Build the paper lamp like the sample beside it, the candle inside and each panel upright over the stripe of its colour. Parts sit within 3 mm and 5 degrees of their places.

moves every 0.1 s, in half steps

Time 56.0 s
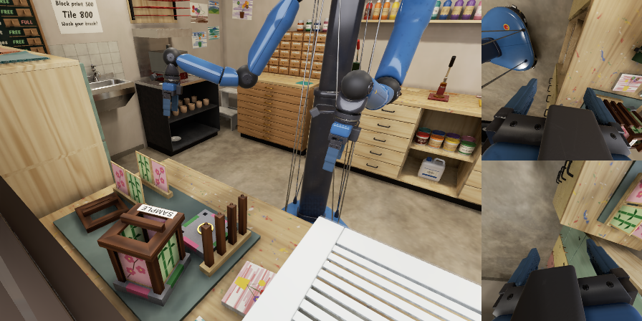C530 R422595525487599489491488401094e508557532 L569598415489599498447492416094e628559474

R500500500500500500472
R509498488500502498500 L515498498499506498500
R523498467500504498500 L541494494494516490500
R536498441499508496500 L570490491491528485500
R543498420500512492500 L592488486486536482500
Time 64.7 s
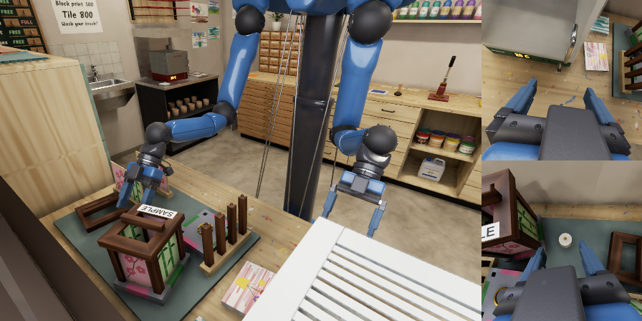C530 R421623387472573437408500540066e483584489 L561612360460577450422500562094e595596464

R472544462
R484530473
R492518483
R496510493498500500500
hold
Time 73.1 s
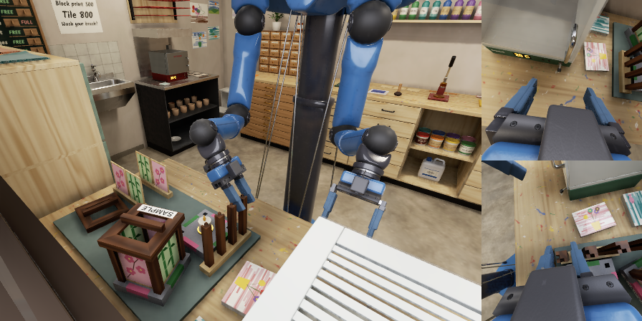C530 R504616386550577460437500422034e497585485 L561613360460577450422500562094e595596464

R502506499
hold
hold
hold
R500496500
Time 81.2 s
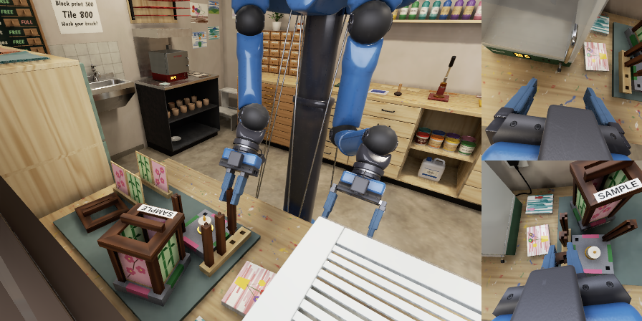C530 R491604377472577442410500543021e510587486 L561613360460577450422500562094e595596464

R503488513500442500500
R505494514500440500500
R505494514500440500500
R505496514500440500500
R507496514500440500500
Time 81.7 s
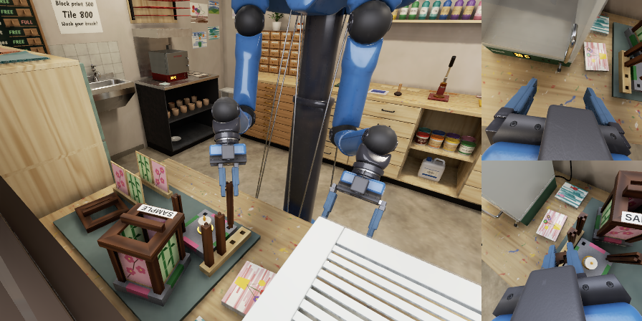C530 R493603381508577436401500487021e503589491 L561613360460577450422500562094e595596464

R506494516500440500500
R505494520500442500500
R503496521500442500500
R500498523500442500500
R500502525500446500500
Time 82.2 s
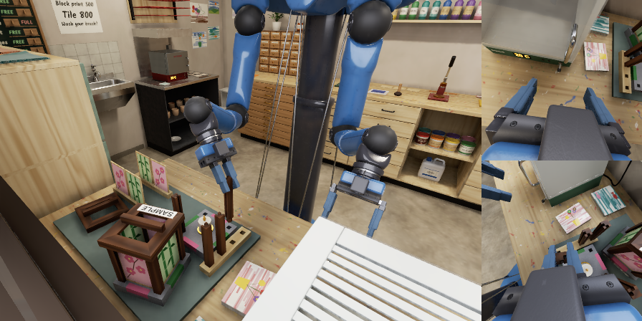C530 R494602387541576450423500436021e496586487 L561613360460577450422500562094e595596464

R499510520500456500500
R500518516500468500500
R499522510502482500500
R501520504
R500512500500498502500
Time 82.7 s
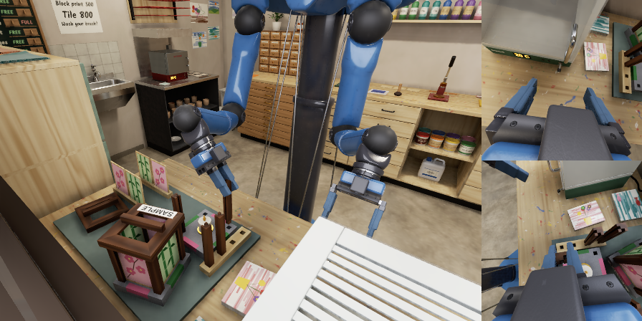C530 R493607390551577460438501422021e493584484 L561613360460577450422500562094e595596464

hold
R500500500
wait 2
R500504500
R502508499
R502510499
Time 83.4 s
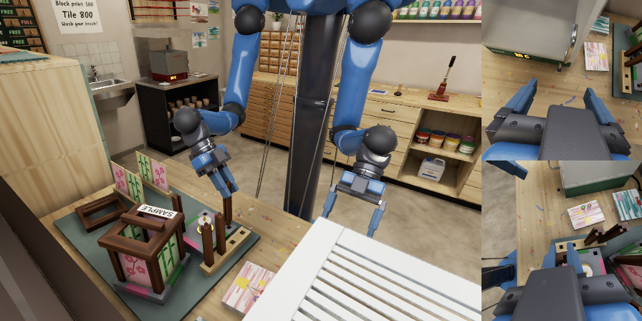C530 R494608390550577460438500421021e493584484 L561613360460577450422500562094e595596464

R500510498498500500500
R500514500
R500516502
R500510502
hold
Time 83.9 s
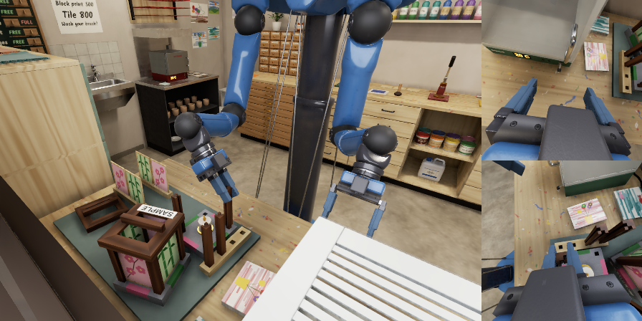C530 R494611390551576460438500421021e493585485 L561613360460577450422500562094e595596464

hold
hold
R500506500
R500514500
R500516500
R500514500500500500514
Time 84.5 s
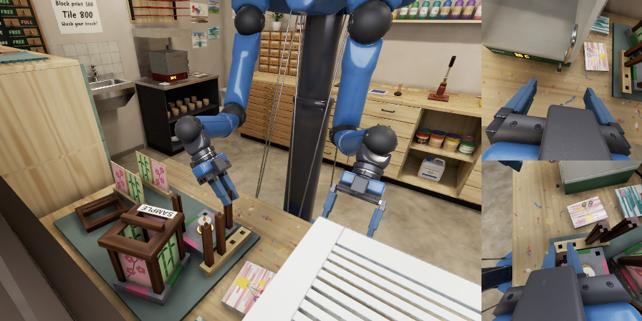C530 R494614390551576460438500421021e494585486 L561613360460577450422500562094e595596464

R500508500
hold
hold
hold
hold
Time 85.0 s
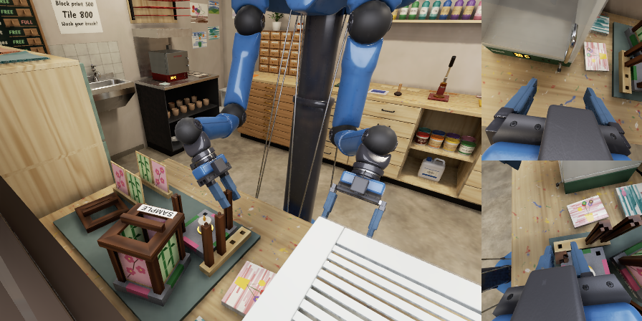C530 R494615390551576460438500421035e494585486 L561613360460577450422500562094e595596464

R500494502 L496498501500500500460
R494474507 L476496506500500500460
R484452513 L451494514500500500460
R470434519500506500500 L426494525500500500460
R456426526500514500500 L406490530500500500460
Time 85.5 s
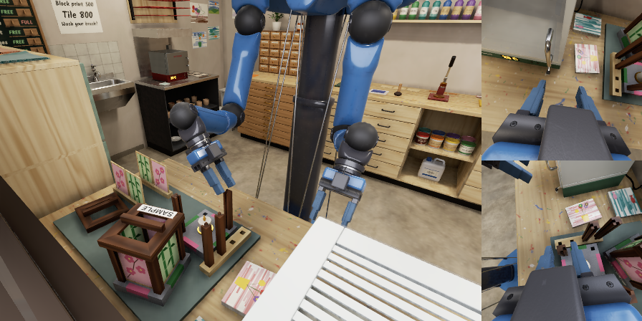C530 R489603393549576458435499424035e492585486 L548612364460577450421500562054e596596464

R434438539500530500500 L395486531500500500473
R412456548500544498500 L392484526
R398472555500552498500 L392482518
R393480556500556500500 L390482511
R393484558502558500500 L389484507
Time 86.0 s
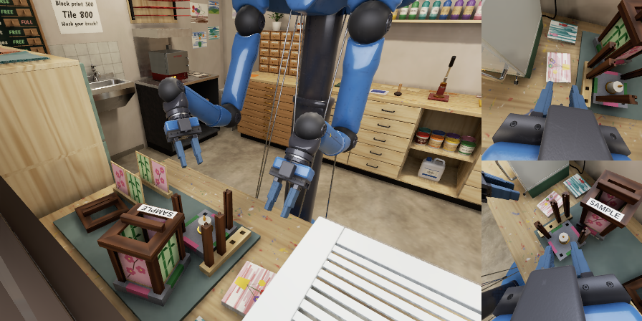C530 R463593407526576440408500460035e489589496 L518607370461577449421500562035e591596455

R390486559502558500500 L390486503500502500500
R390486559500560500500 L393490500
R390486561500562500500 L399492501500502502500
R389486563500562500500 L418496504
R391484563500562500500 L443498504
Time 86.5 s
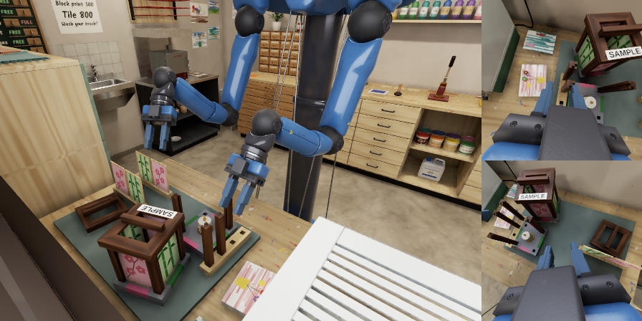C530 R432589425489576436402501518035e487591505 L491605370460577450422500562035e574593444

R393484566501562502500 L462498505
R391486565501562502500 L477498502
R391486565500562500500 L489498501
R392486568500560500500
R397486565502556500500 L500498500
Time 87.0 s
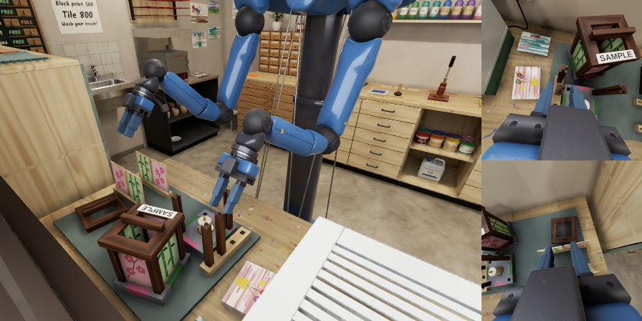C530 R402585443456577453428501569035e481589506 L486605371460576450422500562035e570591442

R407488559502550500500
R429490546501538502500
R451492531501526502500
R476496515500514500500
R493496504
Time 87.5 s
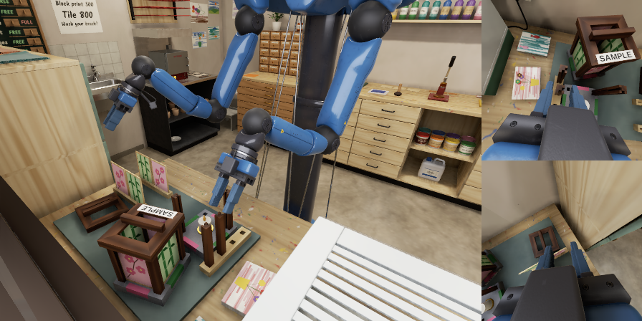C530 R387583453445577467449500586035e474586505 L486605371460576450422500563035e570591442

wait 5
L502500500
hold
hold
hold
L494522492
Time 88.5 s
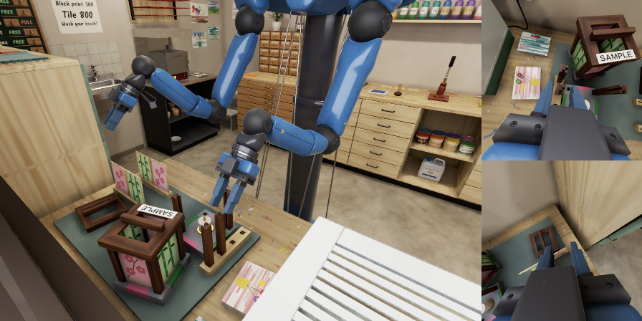C530 R387583453445577467449500586035e474586505 L487605371460576450422500563035e571591443

L489546485
L489552485
L491544487
L494526492
hold
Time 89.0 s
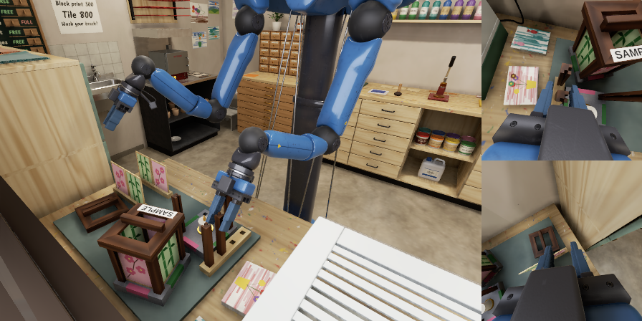C530 R387583453445577467449500586035e474586505 L484616367460577450422500562035e570591442

hold
L500498500500500500465
hold
hold
hold
